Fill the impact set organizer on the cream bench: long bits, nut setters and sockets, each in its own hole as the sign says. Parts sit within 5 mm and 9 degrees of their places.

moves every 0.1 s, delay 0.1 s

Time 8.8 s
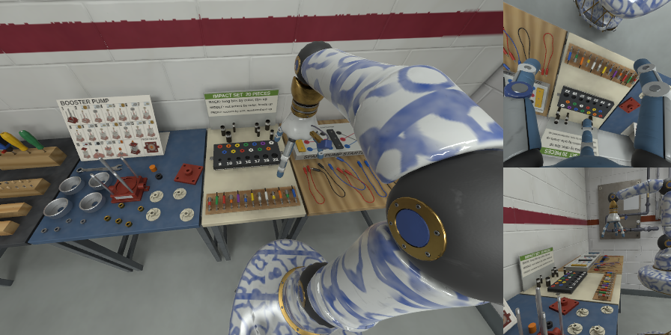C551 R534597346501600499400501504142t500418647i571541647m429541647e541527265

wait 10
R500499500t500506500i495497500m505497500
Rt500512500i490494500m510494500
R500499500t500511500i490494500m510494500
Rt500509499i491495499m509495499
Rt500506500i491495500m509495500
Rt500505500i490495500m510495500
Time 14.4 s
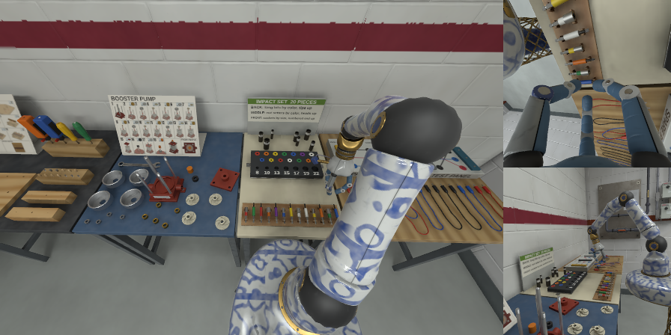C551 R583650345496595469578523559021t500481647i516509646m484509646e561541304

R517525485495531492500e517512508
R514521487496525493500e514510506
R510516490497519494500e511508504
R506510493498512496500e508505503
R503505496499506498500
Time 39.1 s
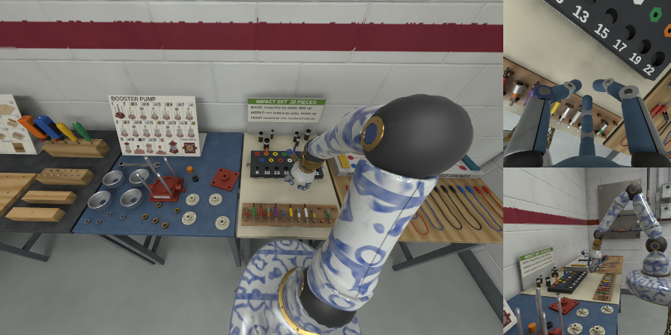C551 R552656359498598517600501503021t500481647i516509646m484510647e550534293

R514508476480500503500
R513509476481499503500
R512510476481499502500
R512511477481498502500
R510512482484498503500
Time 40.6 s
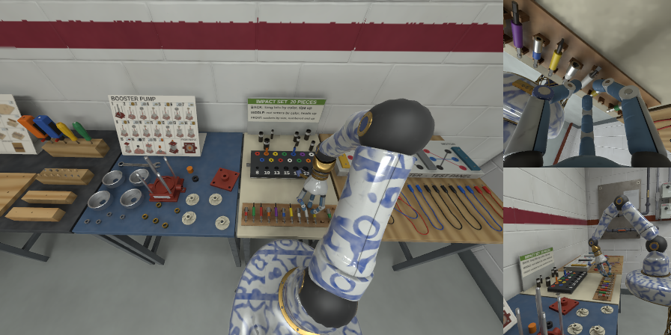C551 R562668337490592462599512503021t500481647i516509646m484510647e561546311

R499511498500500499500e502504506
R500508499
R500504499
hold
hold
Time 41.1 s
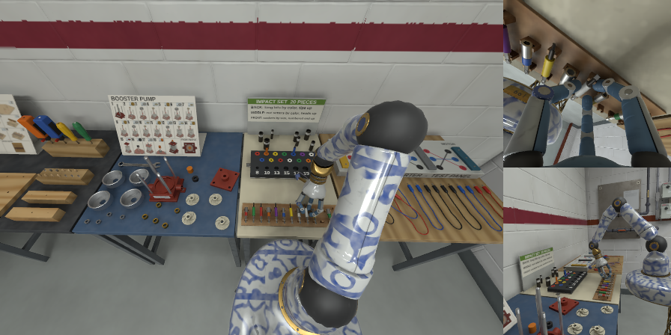C551 R562672336491592462599511503021t500481647i516510646m484510647e561548313

Rt500503500i498499500m503498500
Rt500505500i496497500m505497500
Rt500505500
Rt500500499i496497500m505497499
Rt500499499i495497500m505497500
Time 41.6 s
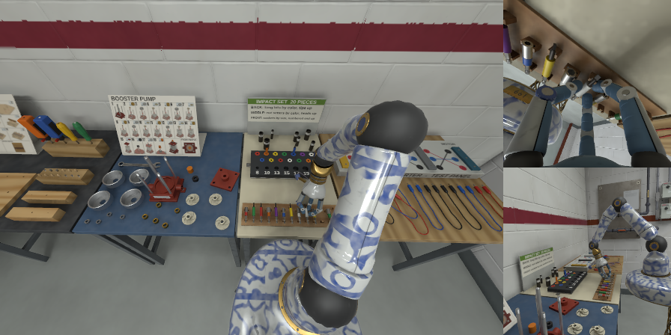C551 R562672336491592462599511503015t500484648i513509647m488507647e561547313

Ri495496500m505497500
Ri500499500m504497500
Rt500505498i497497497m503498497
Rt500509497i493495495m505496495
Rt500511495i490493493m508494493
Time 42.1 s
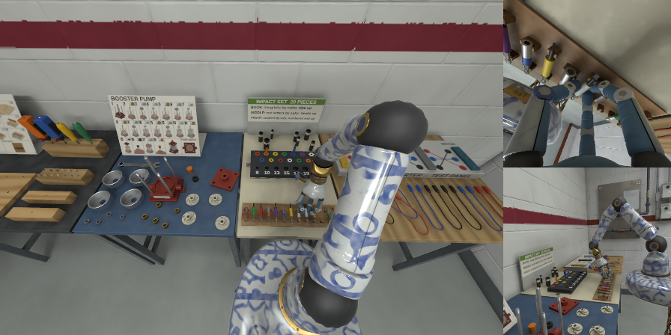C551 R562672336491592462599511503010t500482647i510507646m493505646e561548313

Ri492493495m506494496
hold
Rt500509496i494493496
Rm505494496
hold
R500499500i495492496m504493496
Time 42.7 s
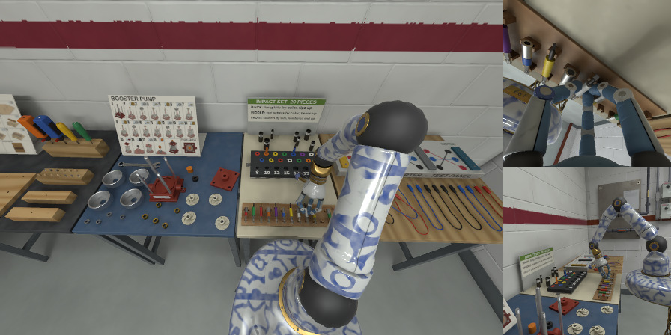C551 R562672336491592462599511503007t500483646i508506645m495505645e561548313

R501492503502500500500
R502484507506501500500
R504482515511502499500
R507485524516502498500i495492496m503493497
R508487530518502497500
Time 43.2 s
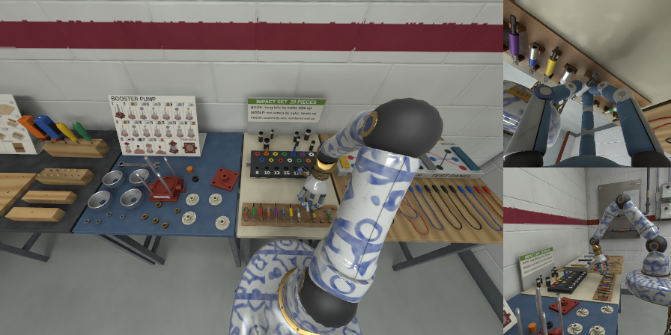C551 R563666342491596474600509502007t500483647i508506645m495504645e560543308

R509489531519503497500
R509490531520503497500
R509491531520503497500
R509492532519502497500t500511495i496492497m502493497
R509493532519502498500
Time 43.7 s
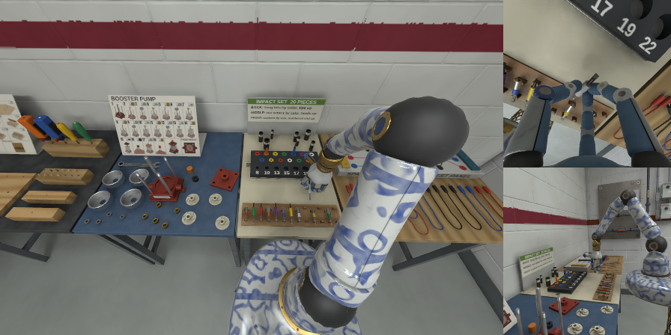C551 R569661361497599513600503499007t500483647i508506645m495504645e559538300

R509493532520503498500
R509493532520503497500
R509494532520502497500i497492497m501492498
R509495532520502497500
R510495532520503497500
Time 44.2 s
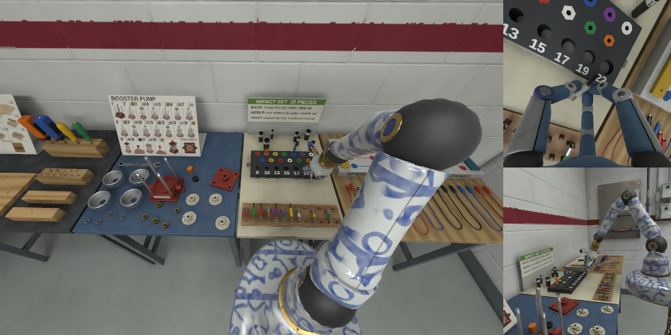C551 R573658378503590544600499495007t500483647i508506646m494504645e561538299

R509495532520503497500
R509496533520502497500
R509497533520502498500
R509498533520502498500e518519518
R508499533520502497500e515522521
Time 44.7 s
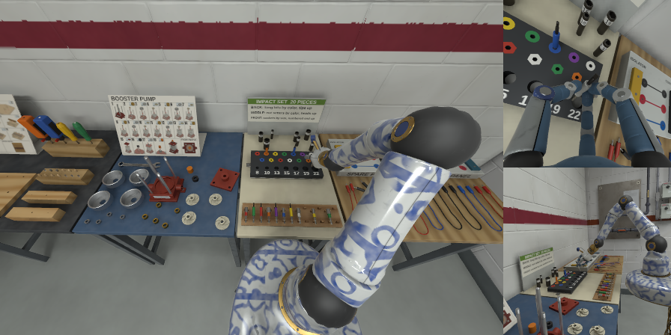C551 R579655399510566575599497489007t500483647i508506646m494504645e572546306

R508501533520503497500
R508503531520503498500
R506508523516502498500
R503512515510501498500
R501509507505500499500
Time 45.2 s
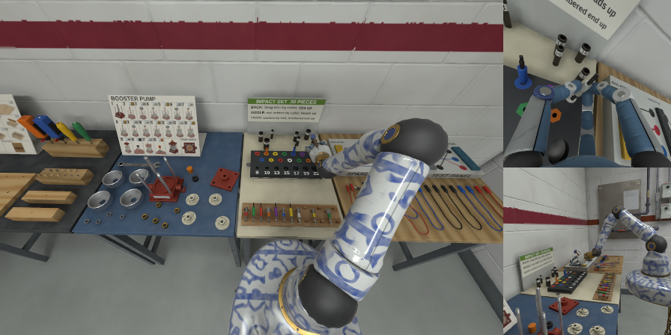C551 R583656413516541590599496484007t500483647i508506646m494504645e579560317

R500504501502500500500
hold
hold
hold
R500502500501500500500
R501504500502500501500
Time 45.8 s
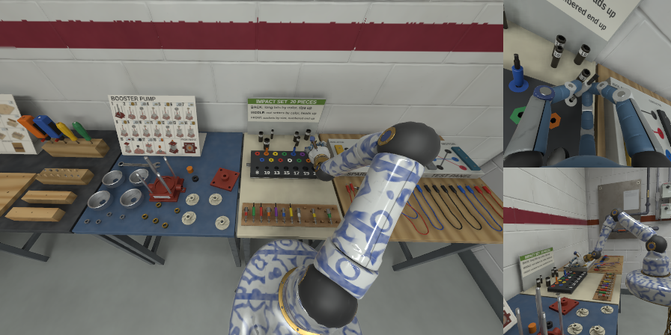C551 R583657414516539591599496484007t500483647i508505646m494504645e580562318

R501504501
R500503500
R499504500
R500505500
R500504500
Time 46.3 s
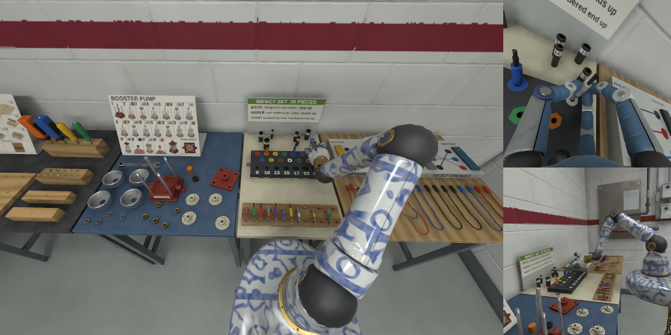C551 R583659414516538591599497484007t500483647i508505646m494504645e582564319

hold
hold
hold
hold
R500504500
R500508500
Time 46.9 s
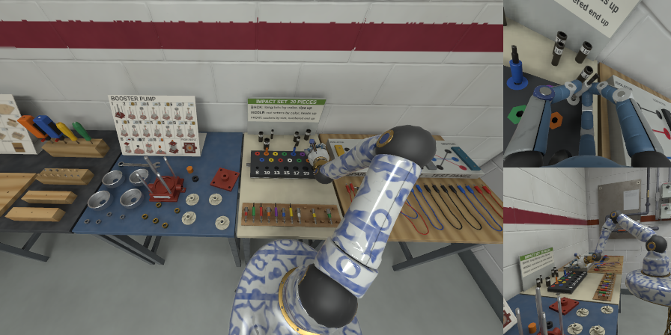C551 R583661414516538591599497484007t500483647i508505646m494504645e582565320

R501509500
R500508500t500509496i498495498m501496498
R500505500t500503498i499498499m500498499
Rt500499500i501500500m499500500
Rt500499500i501500500m499501500
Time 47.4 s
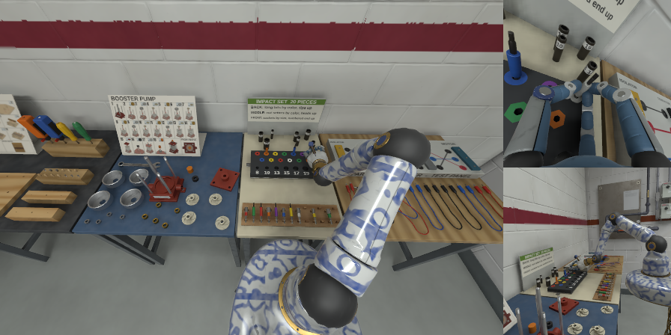C551 R583665414516538591599497484008t500482647i508506646m494504645e583568321

Rt500499500i502501500m498501500
Rt500498500i502501500m497501500
Rt500497500i503502500
hold
R500499497t500500499i505502500m494503501
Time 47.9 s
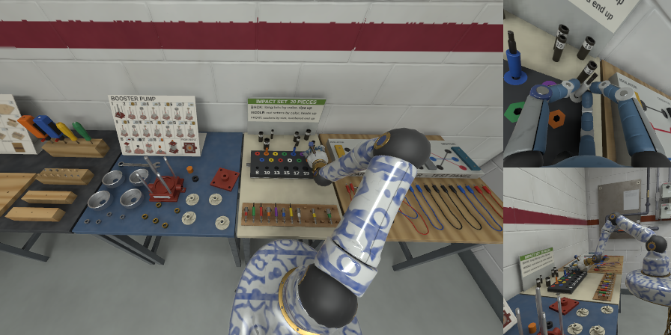C551 R583665414516538591599497484015t500478647i511508646m491506645e583568321

R498494489498500500500t500503499m494503501
R495489481495499500500m494503501
R491488475489498501500i502501501
R488492471484498502500
R486494469481498503500
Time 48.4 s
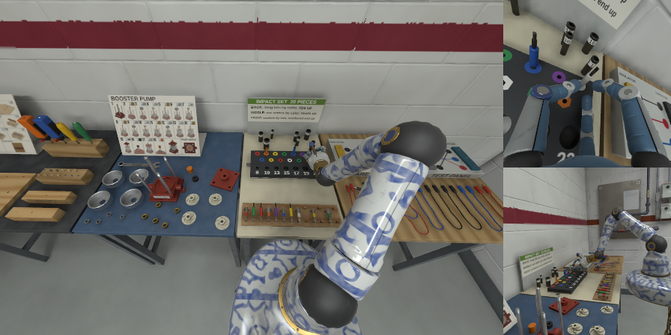C551 R580661405514548587599497486021t500481646i515509646m484509646e580560316

R485495470480497503500
R484497470480497503500
R484498470480497503500
R484497470480497503500
R484498471480498503500
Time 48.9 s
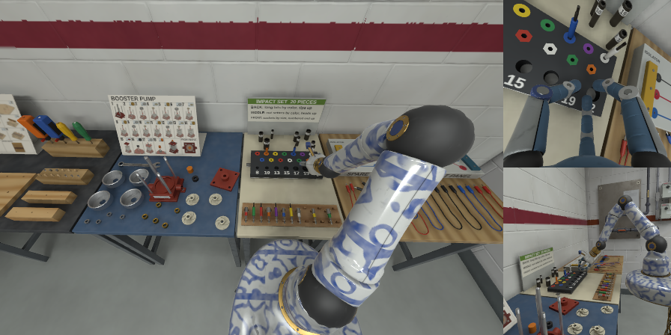C551 R572660388507576565600498492022t500481646i516510647m484509646e569544305

R484499471480498503500
R484499471480497503500
R484499471480497503500
R484499471480497502500
R484500471479497502500
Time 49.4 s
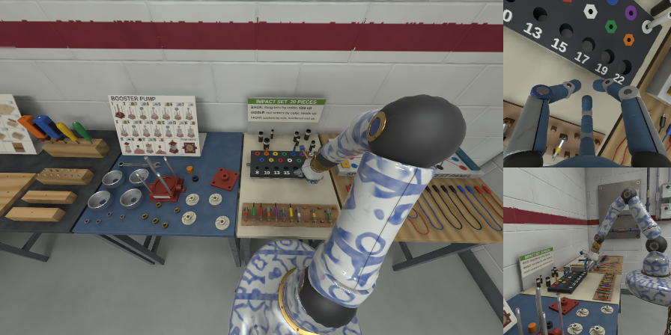C551 R563660371500594535600501497022t500481646i516510647m484509646e556537299

R484500471479497503500
R484501471480498503500
R484502471480498502500
R484503471480497502500
R484504471480497503500
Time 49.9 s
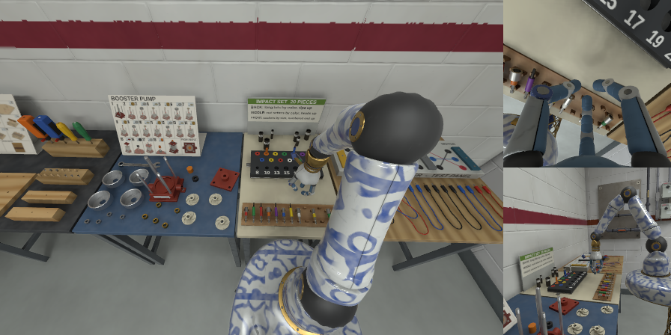C551 R554660354495600499600505500022t500481646i516510647m484509646e550537300

R484505471480497503500
R485506473480497503500e502510518
R488509478483498502500
R492510485488499502500
R496506492493499501500
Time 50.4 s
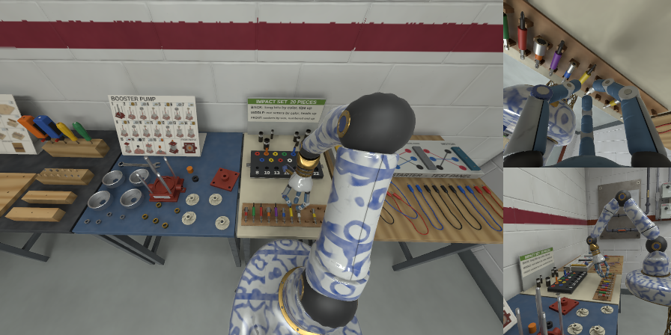C551 R547664339491594466599510502022t500481646i516510647m484509646e549541308

hold
hold
hold
hold
R500505500
R500511499
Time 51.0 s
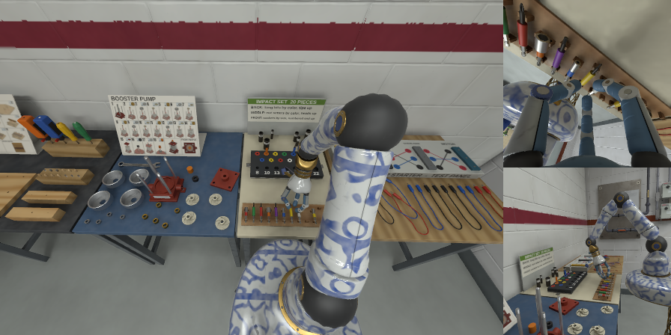C551 R546666338491592462599511503022t500481646i516510647m484509646e549543311

R500514499
R500513498
R500511498
R500508499
R500504499
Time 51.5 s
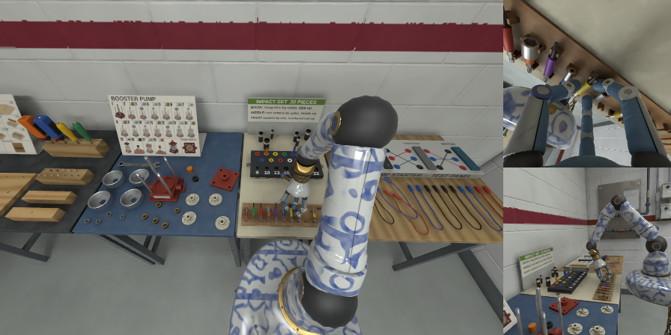C551 R546672337491592462599511503022t500481646i516510647m484509646e550546315

hold
Ri501499499
Rt500502500i497498499m502499500
Rt500504501i495497500m504498501
Ri496498500m504498500
Rt500499500i498499500m504498500
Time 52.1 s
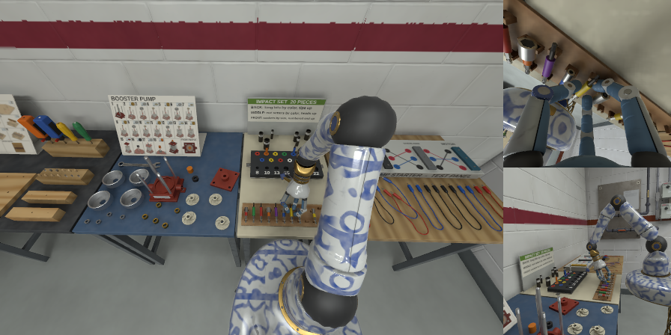C551 R546672337491592462599511503019t500482646i515509647m485508647e550546315

Ri501500500m505497500
hold
Rm505497500
Rt500501500i498498499m502499499
Rt500505498i494496497m505497496
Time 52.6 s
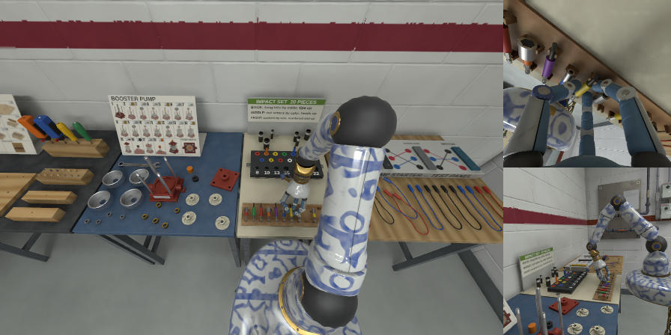C551 R546672337491592462599511503015t500481647i514508647m491506647e550546315

Rt500508497i490494495m509494494
Rt500509496i489493494m510494494
Ri492494496m507494496
Rt500509496m505494497
Ri494494496m504494497
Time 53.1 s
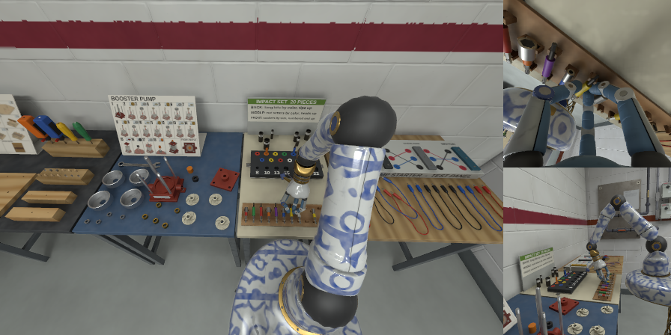C551 R546672337491592462599511503007t500483646i509507645m496504644e550546315

hold
R500499500501500500500
R499492503503500500500
R499484507505500500500
R498482516511500500500i495493496m503493497
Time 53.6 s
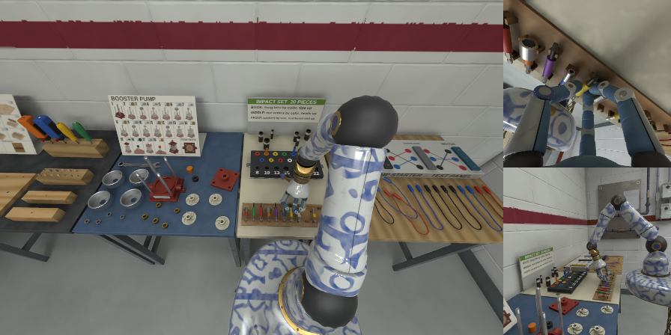C551 R546671337491593464599511503007t500483646i509506645m496504645e549545314

R497485525516500500500
R496487529518500499500
R496489531519500499500
R496490532520500500500
R496491532520500500500m502493497
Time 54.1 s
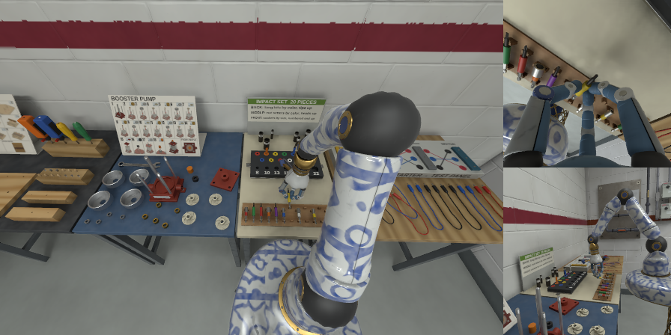C551 R545664351492599491599509506007t500483646i509506645m496504645e548539304

R496491532520500500500
R495492532520500500500
R496493532520500500500i496493497m501492498
R496493532520500500500
R496494532520500500500
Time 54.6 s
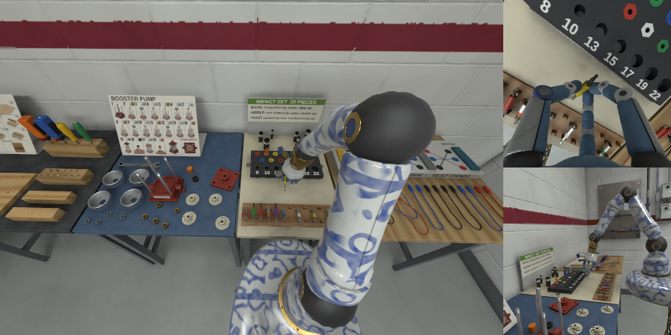C551 R542659372492595531599505509007t500483646i509506645m496504645e548537300

R496495532520500500500
R496495533520500499500
R496495533520501500500
R495496533521500500500e509512517
R496497533521500500500e507515521
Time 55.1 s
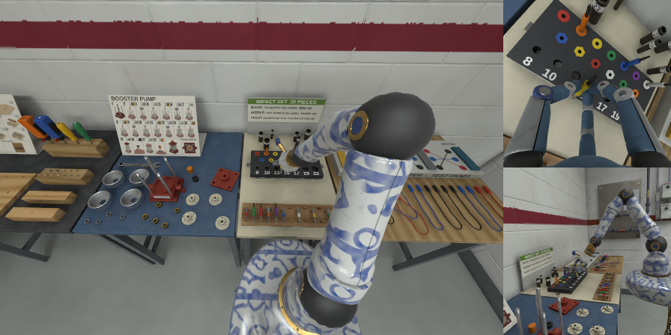C551 R540656391493578563600501509007t500482646i509506645m496504645e553541306

R495498533520500500500
R496499534520500500500
R496500533520500500500t500511495i497493497m501493498
R496503532519500500500
R496508524515500499500
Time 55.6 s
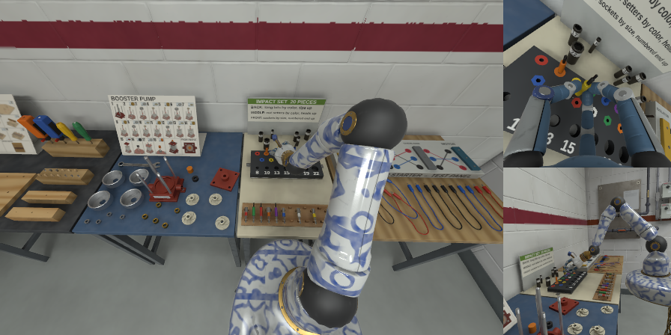C551 R538654408494553585600497509007t500482646i509505645m496504645e555549317

R498512514511500499500
R499509506506500500500
hold
hold
hold
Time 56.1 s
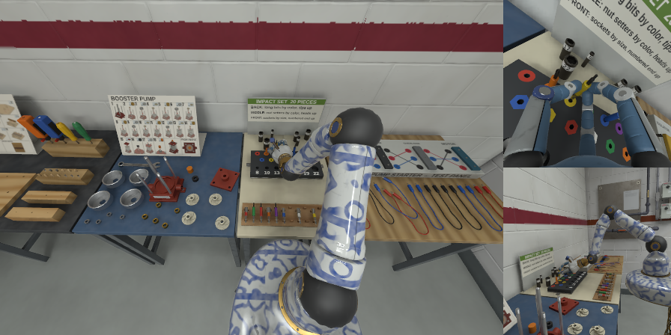C551 R537657415494538592600495508007t500483646i509505645m496504645e557559326

hold
R501502500498500501500
R501503500497500502500
R501503500498500502500
R501503500499500501500
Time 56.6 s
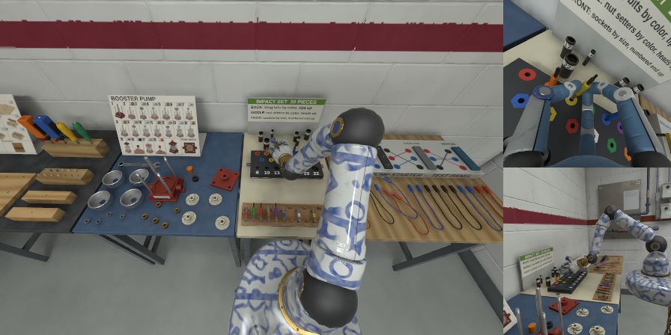C551 R537658415493541591600497508007t500483646i509505645m496504645e557559326

R500504500
R500505500
hold
R500501500
hold
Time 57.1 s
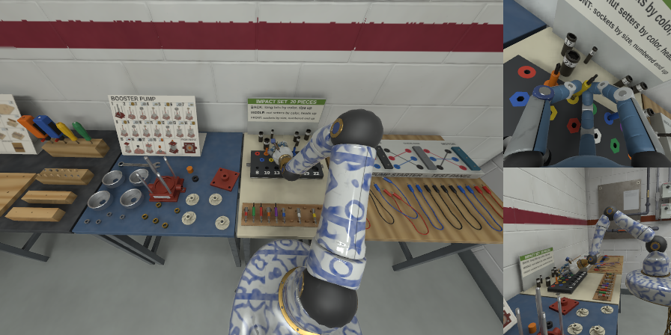C551 R537660415493541591600498509007t500483646i509505645m496504645e558560327

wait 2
R500504500
R500508500
R500509500
R500508500t500508496i498495498m501496498
R500505500t500503499i499498500m500498500
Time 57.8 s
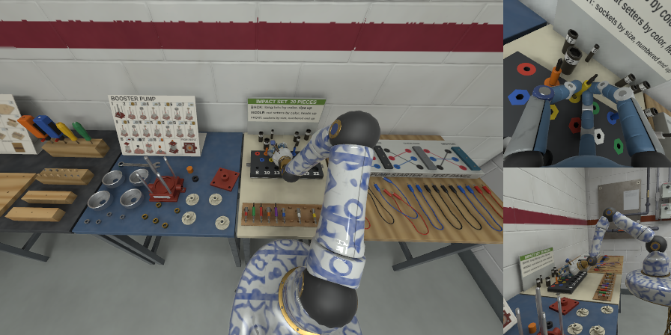C551 R537663415493541591600498509007t500483646i509505645m496504645e558563329

Rt500499500i501500500m499500500
Rt500499500i501501500m499501500
Rt500498500i502501500m498501500
R500500500t500497500i502501500m497502500
Ri502501500
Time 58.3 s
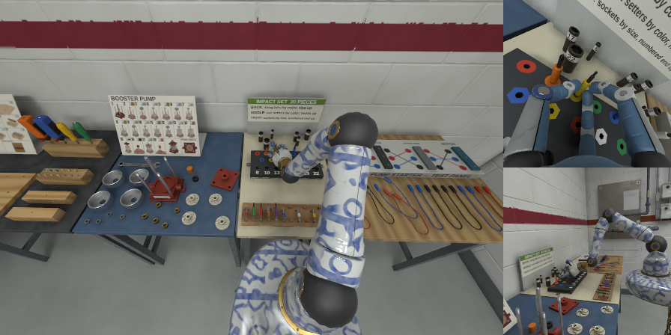C551 R537664415493541591600498509011t500480647i511507646m494505645e558564330

R500499498t500499500i504502500m494503501
R501494491499500500500t500501500m492504501
R501489482496500500500t500503500i504502501
R500488475490500500500m495502501
R499491472485500500500
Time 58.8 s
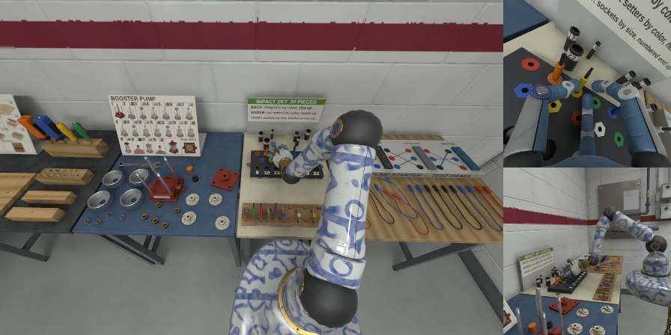C551 R537662411493543590600498509019t500480647i515509646m487508646e558560327

R498494470482500500500
R498496469480499500500
R497497469480499501500
R497497469480500501500
R497498470480500500500
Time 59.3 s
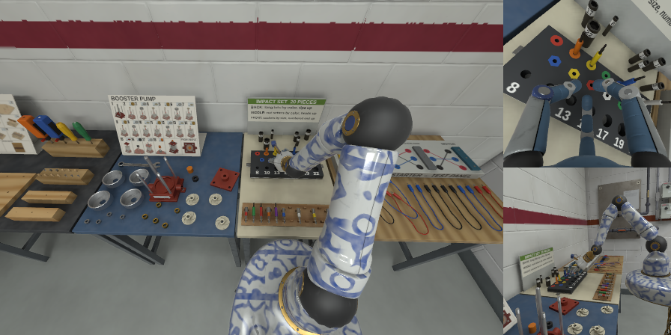C551 R536660395492569572600501510021t500482647i516509647m484509647e554545312

R497498470480500500500
R497499470480500500500
R496499470480499500500
R496499470480499500500
R497500469480500500500
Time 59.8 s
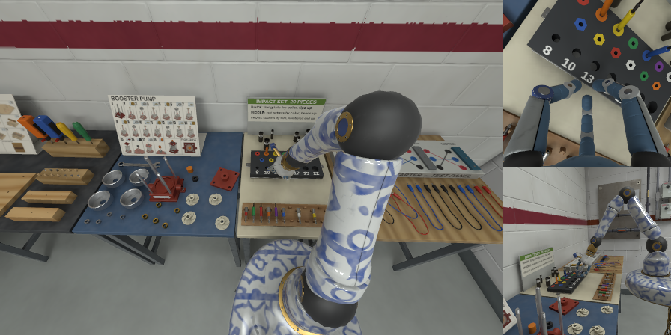C551 R535659377492590543599505509021t500482647i516509647m484509647e545537302

R497500470480500500500
R497501470480500500500
R497502470480500500500e499502504
R497503470480500500500
R498503470480499500500
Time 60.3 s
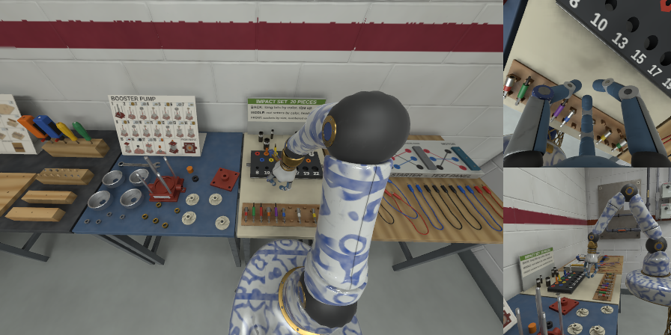C551 R533660360491599509599508507021t500482647i516509647m484509647e540536300

R497504470480499500500
R497505470480500500500
R497507472481500500500
R497509478484500500500
R498509485487500500500
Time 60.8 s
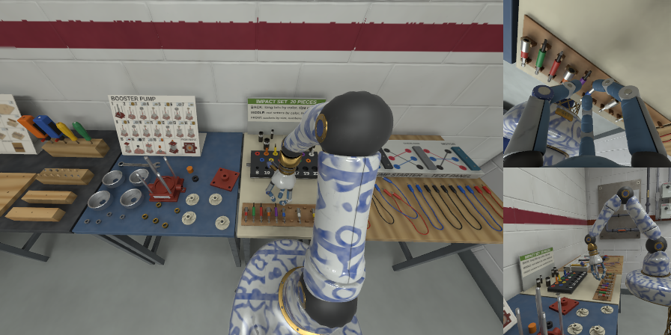C551 R531663342491595471599510503021t500482647i516509647m484509647e539541308

R499506492
R500503497498500501500
hold
hold
hold
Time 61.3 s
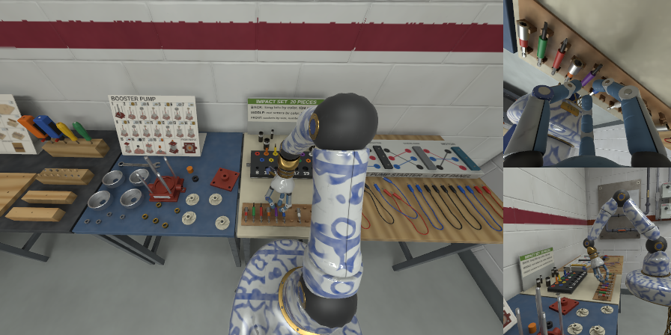C551 R531665338490592463599512502021t500482647i516509647m484509647e539543311

hold
R501505500
R501511499
R501513498499500499500
R500513498
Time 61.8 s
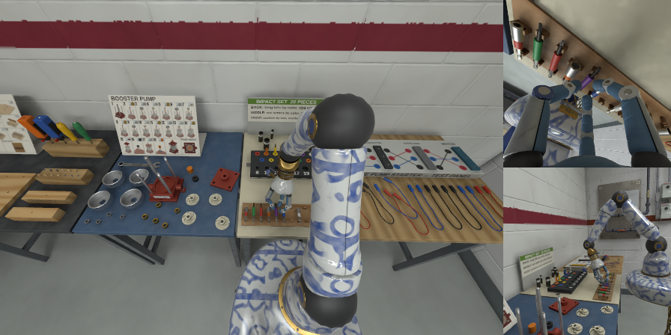C551 R531669338491592463599511502021t500482647i516509647m484509647e538545313

R500511498
R500508499
R500504499
hold
hold
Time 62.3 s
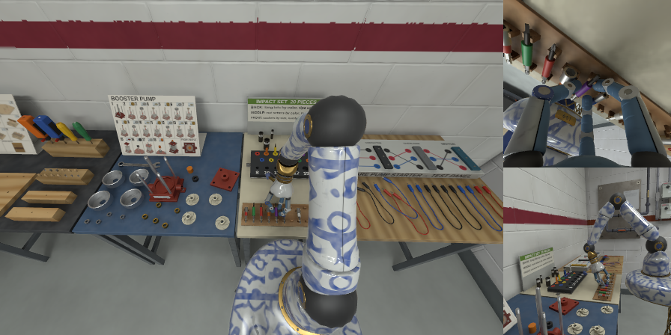C551 R531672337491592462599511502021t500482647i516510647m484509647e538546316

Rt500503500i498498500m503498500
Rt500505500i496497500m505497500
Rt500503500
Rt500499500i498498500m505497500
Ri500500499m505497499
Rm503498499
